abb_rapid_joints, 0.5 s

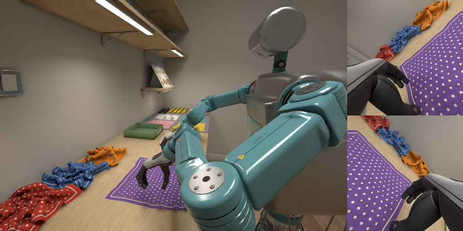R joints 76 42 -89 123 29 -82 84, 480 -133 845, 2 0 -100, 100 2 2, 53, tips 15 13 124, 21 81 125, 4 81 125. L joints 68 41 -79 122 26 -87 81, 484 140 845, 3 0 -100, -100 -4 -3, 51, tips 15 -14 124, 21 -80 125, 4 -80 125. Torso joints 260. Base. Camera 313 657 1220, 19 -96 -22, -98 -20 1
T_ROB_R: MoveAbsJ [76.1,41.9,-88.8,123.0,29.3,-81.8,84.1], vmax, fine, tool0;
T_ROB_R: g_MoveTo 52.6;
T_ROB_R: Set_thumb [15.0,13.0,124.1];
T_ROB_R: Set_index [21.2,80.5,125.3];
T_ROB_R: Set_middle [4.0,80.6,125.4];
T_ROB_L: MoveAbsJ [67.9,41.1,-79.4,122.5,26.3,-87.1,80.7], vmax, fine, tool0;
T_ROB_L: g_MoveTo 50.7;
T_ROB_L: Set_thumb [15.4,-14.4,124.0];
T_ROB_L: Set_index [21.2,-79.9,125.3];
T_ROB_L: Set_middle [3.9,-80.3,125.0];
Set_torso [259.9];
Set_base [0.0,0.0,0.0];

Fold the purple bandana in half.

T_ROB_R: MoveAbsJ [77.0,40.4,-88.7,119.2,30.2,-81.0,83.3], vmax, fine, tool0;
T_ROB_R: Set_thumb [15.1,13.2,123.9];
T_ROB_R: Set_index [21.2,80.7,124.8];
T_ROB_R: Set_middle [4.0,80.7,124.9];
T_ROB_L: MoveAbsJ [68.7,42.2,-78.8,120.0,28.0,-82.6,76.7], vmax, fine, tool0;
T_ROB_L: g_MoveTo 51.1;
T_ROB_L: Set_thumb [15.6,-13.7,124.0];
T_ROB_L: Set_index [21.2,-80.7,125.3];
T_ROB_L: Set_middle [3.9,-79.7,125.0];
Set_base [0.1,-0.2,0.0];
